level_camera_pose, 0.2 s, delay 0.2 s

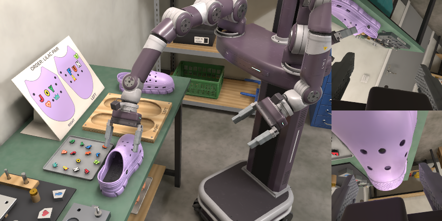R -166 793 898, -18 75 -64, 96 1 -27, 94. L 236 680 832, -82 55 -17, 33 21 -92, 94. Base. Camera 903, -1 58 81, 100 1 0
R459698475482575436596501473094 L559670458418555483533521408094 B500500500

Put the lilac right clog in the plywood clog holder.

R458709473481574436596501473094
